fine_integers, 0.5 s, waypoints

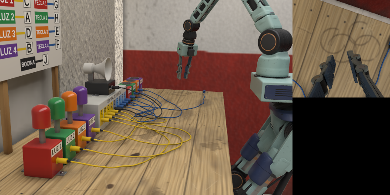R 423 -379 913, 14 -21 -97, -85 -52 -1, 30. Base. Camera 374 1523 1205, 13 -97 -22, -99 -13 1
42292,-37858,91296,26234,-14763,3371,2957,0,0,0

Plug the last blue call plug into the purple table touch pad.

31054,-44777,88516,20710,-21062,2586,2958,2,18,0
